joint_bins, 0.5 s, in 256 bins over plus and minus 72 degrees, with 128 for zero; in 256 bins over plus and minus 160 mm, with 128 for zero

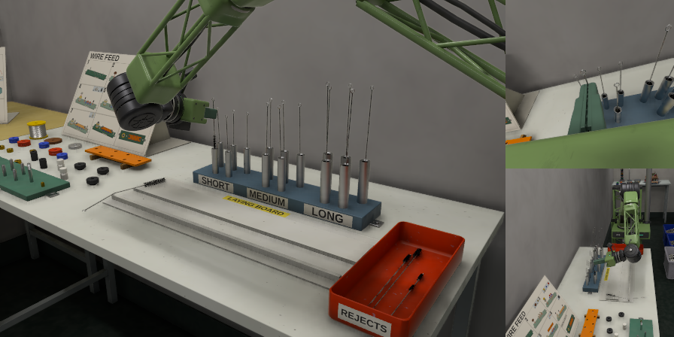R joints -6 56 75 -74 83 131, 1035 -135 955, 2 -96 -28, -100 -2 0, 0. Torso joints 562. Base. Camera 292 669 1206, 58 -74 -33, -79 -62 -1

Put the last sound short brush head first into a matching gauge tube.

128 131 129 127 127 132 38 128 128 128 128
